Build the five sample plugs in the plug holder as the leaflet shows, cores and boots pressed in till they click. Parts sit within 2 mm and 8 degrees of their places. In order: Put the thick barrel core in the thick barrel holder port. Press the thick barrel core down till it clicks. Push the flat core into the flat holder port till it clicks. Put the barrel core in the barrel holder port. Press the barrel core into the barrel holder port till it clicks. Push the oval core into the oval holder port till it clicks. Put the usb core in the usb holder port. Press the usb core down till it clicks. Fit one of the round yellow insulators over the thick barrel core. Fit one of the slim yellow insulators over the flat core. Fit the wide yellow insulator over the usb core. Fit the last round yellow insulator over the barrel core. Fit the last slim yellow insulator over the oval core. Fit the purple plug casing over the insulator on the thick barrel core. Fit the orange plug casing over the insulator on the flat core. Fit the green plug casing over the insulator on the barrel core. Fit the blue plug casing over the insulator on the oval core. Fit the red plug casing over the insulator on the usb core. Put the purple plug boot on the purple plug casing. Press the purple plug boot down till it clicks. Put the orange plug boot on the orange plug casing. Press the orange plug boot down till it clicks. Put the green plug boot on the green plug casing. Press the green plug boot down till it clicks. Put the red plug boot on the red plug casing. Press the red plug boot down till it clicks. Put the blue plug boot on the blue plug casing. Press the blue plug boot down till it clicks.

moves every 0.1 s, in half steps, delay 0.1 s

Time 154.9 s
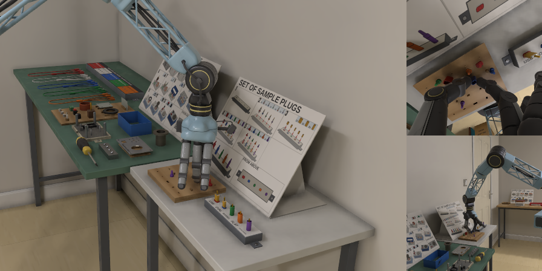C520 R504650589499600493491493401009t500482676i530625657m500514679r470622659e416506604

Rt500503498i500495504m500492496r500499500
Ri500493506m500493496r500497503
R500498500t500506498i500493506m500492497r500495504
R500494500i500492506r500497503
R502488500i500492506r500497502
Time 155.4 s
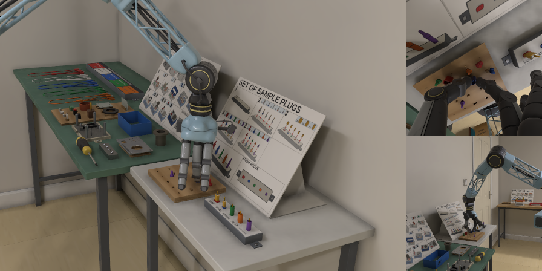C520 R504649589499600493491493401007t500482676i530618662m500513678r470617664e416506604

R500488500i500492506r500497502
R500492500i500493505
Ri500493504
hold
hold
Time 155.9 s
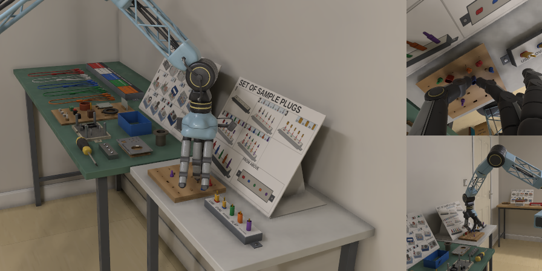C520 R504648589499600493491493401007t500483676i530607670m500513678r470609669e415505604

R500488500t500507498i500499501m500488496r500504497
R500474498t500509496i500496503m500485494r500502498
R502452494t500510496i500493504r500501499
R506440482r500501500
R522446446500504500500i500495502r500502499
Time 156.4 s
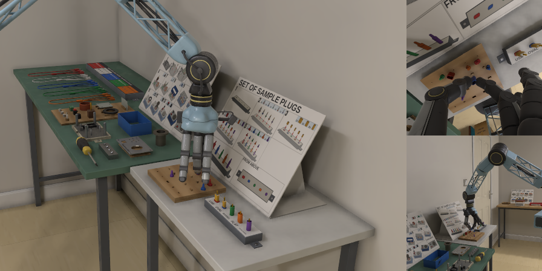C520 R504641588500600493491493401006t500483676i530601674m500513678r470606671e414502603

R538466408500508500500i500496502
R550486382500514500500e552502454
R552496376500516500500e560512452
R546502384500518500500e558516454
R542504400500518500500e552518460
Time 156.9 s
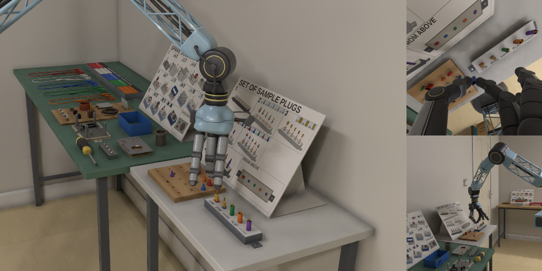C520 R515635563499600493481493402006t500483676i530596676m500513678r470609670e422499592

R528508428500516500500i500498500m500485494r500499501e538518472
R516512458500510500500e526516484
R506508482500506500500
hold
hold
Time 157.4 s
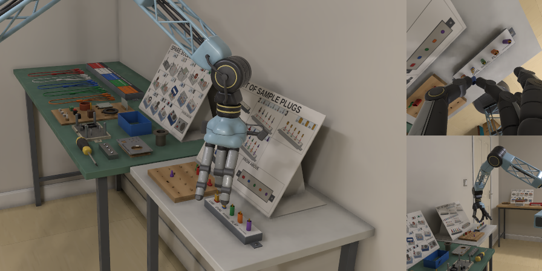C520 R520637549498600494472493404006t500483676i530594676m500513678r470606671e431503586

hold
R502502500500498498500
R502506500
R504510498498496496500
R504512498498494496500
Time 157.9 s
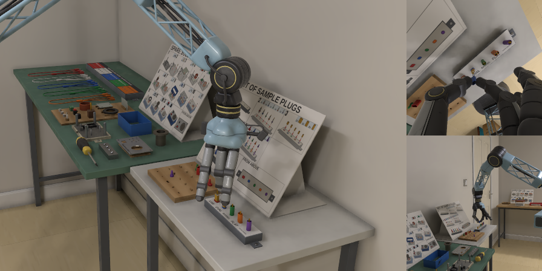C520 R521638549499600493473493404006t500483676i530594676m500513678r470606672e431503586

R504510500500494496500
R504510498500496498500
R504508498
R502510500
R500508500
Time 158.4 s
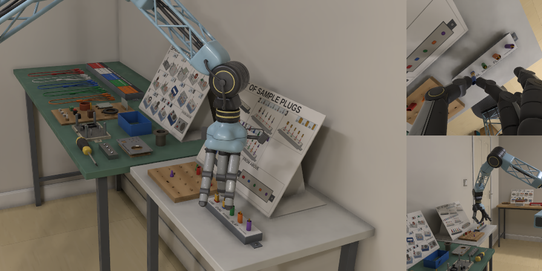C520 R522640549501600493476493403006t500483676i530594676m500513678r470606672e432504586

R500510498
R500510500
R500512500
R498512500
R498512500
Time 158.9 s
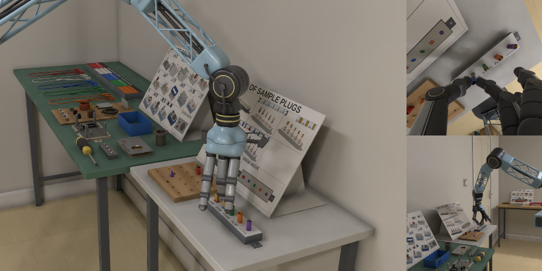C520 R522643549501600493476493403006t500483676i530594676m500513678r470606672e433505586

R500510500
R502510500
R500512500
R500512500
R500512500
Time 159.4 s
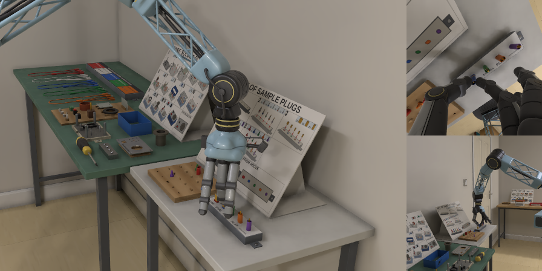C520 R522646549501600493476493403006t500483676i530594676m500513678r470606672e434507586

R500512500
hold
hold
R500502498t500508497m500486494
Rt500504499m500494498r500501500
